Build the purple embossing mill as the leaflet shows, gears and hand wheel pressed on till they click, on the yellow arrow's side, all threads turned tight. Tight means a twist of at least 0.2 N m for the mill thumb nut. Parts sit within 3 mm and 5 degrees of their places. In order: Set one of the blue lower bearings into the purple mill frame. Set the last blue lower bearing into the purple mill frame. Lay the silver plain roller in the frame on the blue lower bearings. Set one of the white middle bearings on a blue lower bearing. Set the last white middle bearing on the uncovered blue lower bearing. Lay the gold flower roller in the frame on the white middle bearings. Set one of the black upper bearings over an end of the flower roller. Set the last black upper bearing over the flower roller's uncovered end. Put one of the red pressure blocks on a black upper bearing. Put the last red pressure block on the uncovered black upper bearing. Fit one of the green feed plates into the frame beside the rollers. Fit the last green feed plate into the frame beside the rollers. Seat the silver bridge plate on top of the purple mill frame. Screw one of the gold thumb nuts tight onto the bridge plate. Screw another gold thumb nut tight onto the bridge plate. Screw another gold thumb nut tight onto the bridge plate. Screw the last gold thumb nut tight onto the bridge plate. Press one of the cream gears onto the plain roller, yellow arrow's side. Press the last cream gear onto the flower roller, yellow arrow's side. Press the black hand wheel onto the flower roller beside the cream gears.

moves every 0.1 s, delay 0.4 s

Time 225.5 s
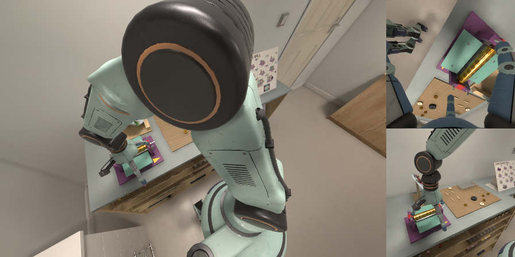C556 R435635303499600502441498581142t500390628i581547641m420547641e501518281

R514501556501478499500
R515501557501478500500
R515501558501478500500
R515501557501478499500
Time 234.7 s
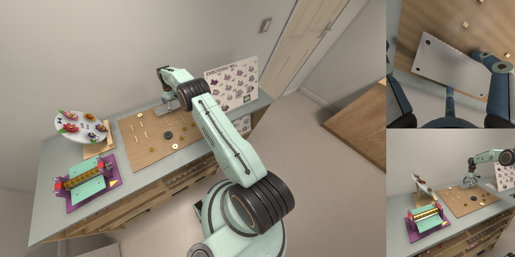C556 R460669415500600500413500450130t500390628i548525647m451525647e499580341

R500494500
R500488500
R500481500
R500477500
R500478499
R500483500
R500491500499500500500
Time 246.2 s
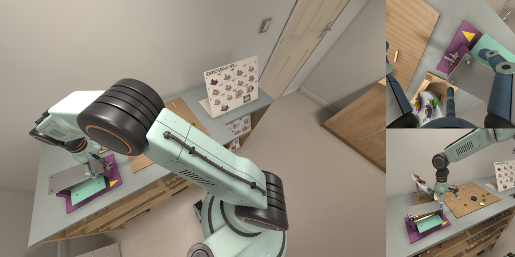C556 R395646304500600499415500447142t500390628i558533646m441534647e471544284

Ri488493501m511494501
hold
Ri489494500m510494500
Ri493496499m507496499
Ri491495499m507496499
Ri488494499m509495499
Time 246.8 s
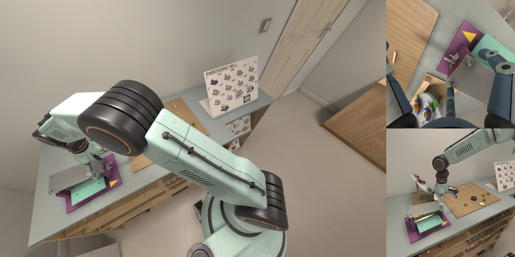C556 R395647304500600499415500447142t500390628i556532647m443533647e470545285

Ri485493499m512495499
Ri484494499m515494499
Ri484495499m516495499
Ri483496499m517496499
hold
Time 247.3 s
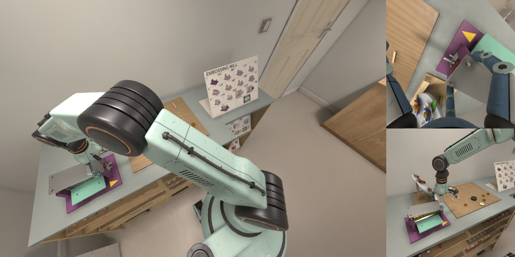C556 R395647304500600499415500447131t500390628i548527646m451527647e470545285

hold
R501498501
R501496501
R501495501
R500495500
R500496500
R501496501
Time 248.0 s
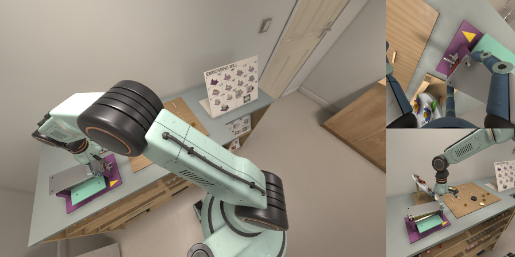C556 R395647304500600499415500447130t500390628i548526647m452527647e470545285

R501496501
R500496500
hold
R501498501
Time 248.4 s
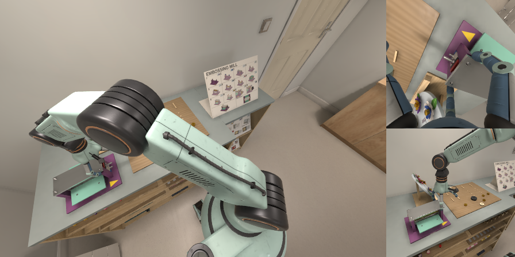C556 R395645303500600499415500447130t500390628i548526647m452527647e471544284

hold
hold
hold
hold
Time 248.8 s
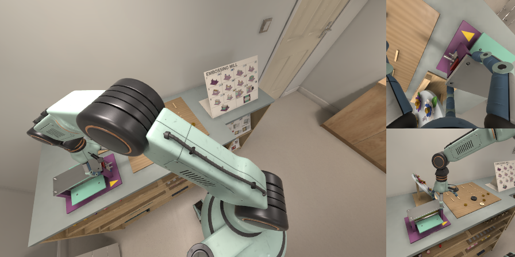C556 R395644303500600499415500447130t500390628i548526647m452527647e471544284

hold
R501502501
R501504501
R501505501
R501505501500501500500
R501505501
R501505501501500500500
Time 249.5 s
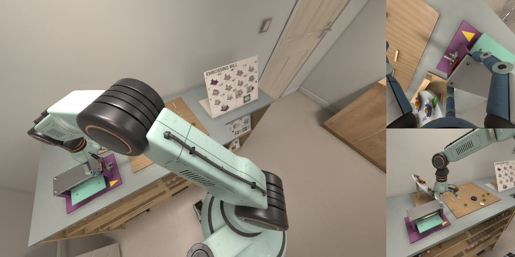C556 R395645304500600499415500447131t500390628i548526647m452527647e471544284

hold
R501501501500500500500
hold
hold
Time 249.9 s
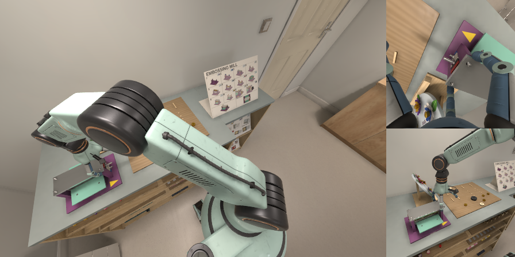C556 R395647304500600500415500448131t500390628i548526647m452527647e470545285

Ri508505500m492505500
Ri512507499m488507499
Ri515508498m485508498
Ri511506498
Ri502502500m498501500
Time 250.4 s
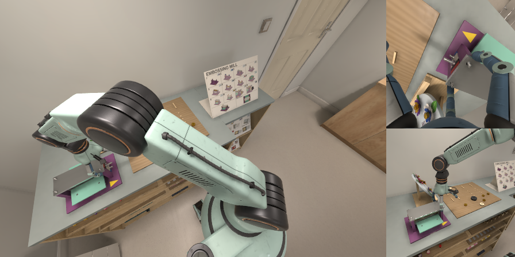C556 R395647304501600500415500447131t500390628i548526647m452527647e470545285

Ri497500501m502499501
Rm504499501
Ri497499501
hold
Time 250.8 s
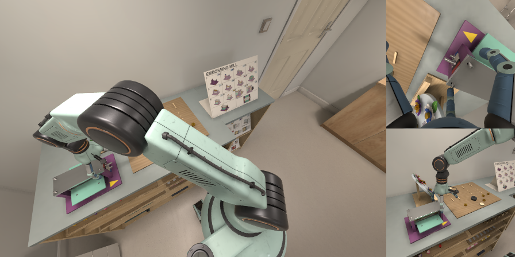C556 R395648304501600500415500448142t500390628i562534645m439535646e470545285

hold
R500490500m500499500
R500481500
R500480500
R500485500
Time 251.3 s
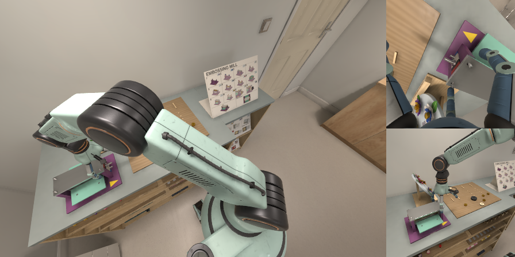C556 R395648304501600500415500448142t500390628i559534647m442534646e470545285

R499490500
hold
R500500500
hold
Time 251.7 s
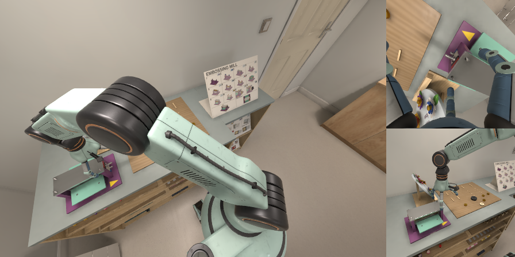C556 R395641304500600500415500448142t500390628i558534647m442534646e472543284

R502501501t500517512i495497500m506497500
R510502507500498500500t500540519i490494500m511494500
R521502515500495500500i490494500m511494500
R534503524500492500500t500525507i490494500m511494500
R543505530500489500500t500511501i490494500m511494500
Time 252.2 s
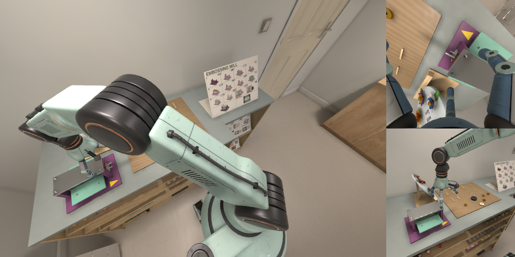C556 R395639304500600500415500448142t500390628i558534647m441533646e472542284

R547506533500488500500t500507500i490494500m511494500
R548506533500488499500t500508500i490494500m511494500
R550506534500488499500t500511500i489494500m510494500
R549505534500489500500t500514500i489494500m510494500
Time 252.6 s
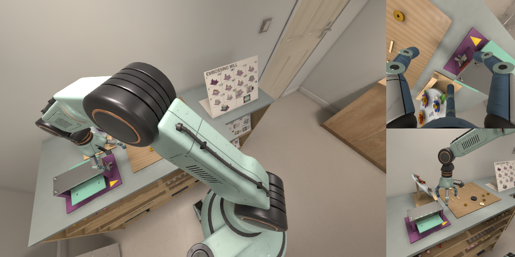C556 R404640310500600500419500442104t500429647i548527647m453527646e478537287

R550505535501488500500t500514500i489494500m510494500
R550506535501488499500t500512500i495497500m504498500
R549506534500488499500t500512500i495497500m504498500
R549506534500488499500t500512500m503498500
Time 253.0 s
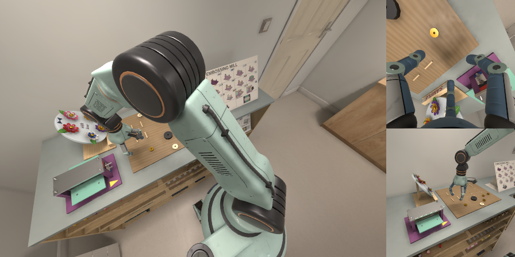C556 R425643324500600499431500428078t500440647i536520647m466520646e489530293

R549506534501488499500t500512500
R549506534501488499500t500512500
R549506534501488500500t500505498i492495497m508496497
R547506533501488500500t500504500i499500500m500500501
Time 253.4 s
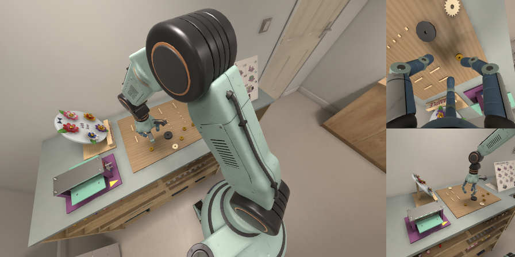C556 R448645340500600499445499416054t500456647i527515647m474515646e500526299

R545510531500489499500t500506498i492496497m507496497
R538516526500491499500t500514495i486492493m514492493
R522519516501495499500t500501501i503502501m497502501
R508519506501498499500
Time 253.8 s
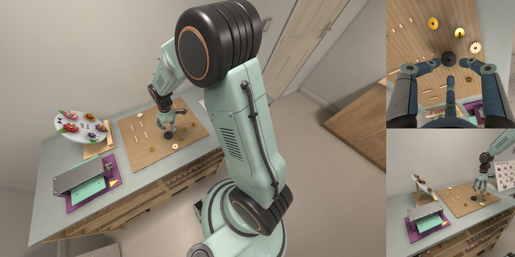C556 R469648355499600500462500408039t500470646i523513646m478513646e509525305

R500512500t500493503
hold
R500500500
Rm499500500
